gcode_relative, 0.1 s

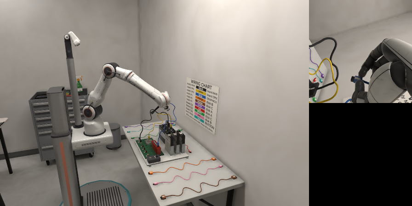R 631 -86 327, 61 41 -68, -13 90 43, 1, tips 24 50 155, 26 81 157, 9 64 89, -14 62 79, -31 60 71. Base. Camera 36 -1452 814, 33 90 -29, 94 -34 -1

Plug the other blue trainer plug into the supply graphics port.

G91 G1 X9.1 Y-14.8 Z-16.0 A0.0 B0.0 C0.0 S0.0
